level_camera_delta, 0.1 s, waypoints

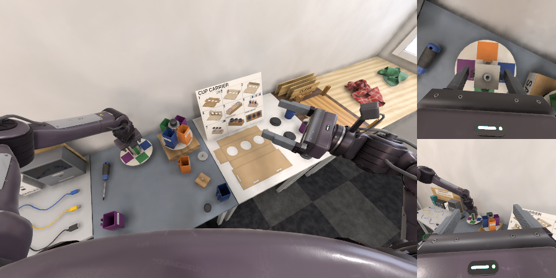R 172 296 275, -84 7 54, 54 -4 84, 110. L -404 694 455, -28 92 26, 70 1 71, 73. Base. Camera 791, 0 81 58, 100 0 0

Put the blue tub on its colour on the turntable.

R500500500500500500500 L510443492501499499500 B499501500
